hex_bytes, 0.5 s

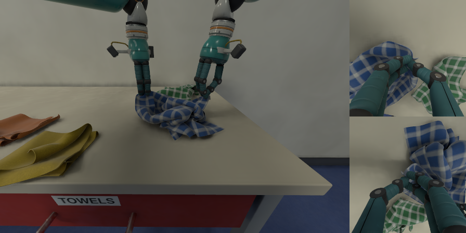R 97 93 365, -14 99 0, -87 -12 -48, 0, tips 0 -7 146, 12 5 148, -12 -1 146. L -106 95 395, -1 100 2, -35 -2 94, 0, tips 0 7 146, 12 0 146, -12 -5 148. Base. Head 0 26. Camera 974, 0 44 90, 100 0 0

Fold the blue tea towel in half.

8087F85968B98233FBFFF8008008008008008008008008008397B459C7817F296CFFF800800800800800800800800800800800800800800
